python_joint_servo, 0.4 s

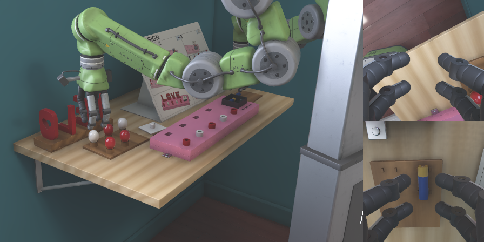R joints 18 34 17 40 144 111 108, 609 -373 51, 0 0 -100, 95 30 0, 25, tips 18 -21 147, 18 21 147, -18 21 147, -18 -21 147. L joints 33 -26 85 55 119 149 -107, 405 404 177, 0 0 -100, 97 -23 0, 30, tips 18 23 147, 18 -23 147, -18 -23 147, -18 23 147. Torso joints 764. Base. Camera -692 1073 732, 68 -61 -40, -65 -76 4
right.servo_j([0.322, 0.602, 0.297, 0.692, 2.513, 1.941, 1.887])
right.gripper.move(0.025)
right.move_thumb(0.018, -0.021, 0.147)
right.move_index(0.018, 0.021, 0.147)
right.move_middle(-0.018, 0.021, 0.147)
right.move_ring(-0.018, -0.021, 0.147)
left.servo_j([0.575, -0.460, 1.477, 0.961, 2.082, 2.600, -1.871])
left.gripper.move(0.030)
left.move_thumb(0.018, 0.023, 0.147)
left.move_index(0.018, -0.023, 0.147)
left.move_middle(-0.018, -0.023, 0.147)
left.move_ring(-0.018, 0.023, 0.147)
torso.move(0.764)
base.move(0.000, 0.000, 0.000)

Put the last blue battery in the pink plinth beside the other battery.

right.servo_j([0.320, 0.604, 0.289, 0.692, 2.518, 1.924, 1.898])
right.move_thumb(0.018, -0.020, 0.147)
right.move_index(0.018, 0.020, 0.147)
left.servo_j([0.574, -0.457, 1.475, 0.959, 2.082, 2.599, -1.870])
